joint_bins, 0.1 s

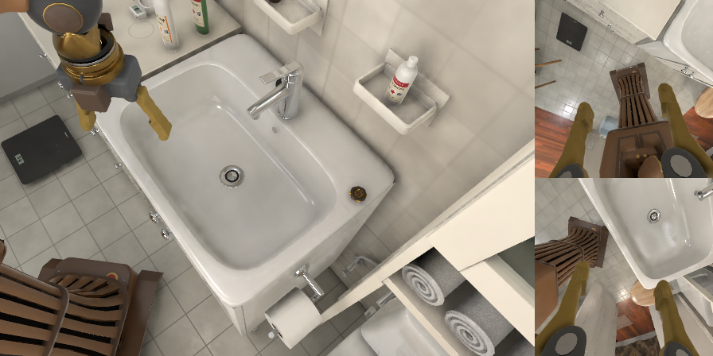R joints 162 -17 -54 125 29 -62 -66, 277 -409 413, -1 1 -100, 0 -100 -1, 100. L joints 151 -7 39 85 -14 -68 43, 431 -12 419, 0 0 -100, 0 -100 0, 100. Torso joints 414. Camera -17 -640 864, 46 2 -89, 12 -99 3

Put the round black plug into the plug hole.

128 128 128 128 128 128 128 255 128 128 128 128 128 128 128 255 128
